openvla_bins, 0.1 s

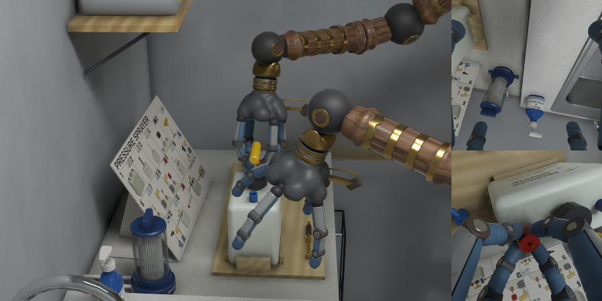R 80 30 1870, -8 98 16, -89 0 -45, 23, tips 0 -21 177, 22 -1 178, 0 22 178, -20 1 178. L 100 147 1504, -31 77 56, 67 59 -45, 195, tips 0 110 179, 110 0 179, 0 -110 179, -110 0 179. Base. Camera 1084, -3 -89 -45

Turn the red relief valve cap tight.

128 128 128 127 136 133 11 128 128 128 128 128 128 128 128 128 128 128 128 128 128 128 128 128 128 255 128 128 128 128 128 128 128 128 128 128 128 128 128 128 128
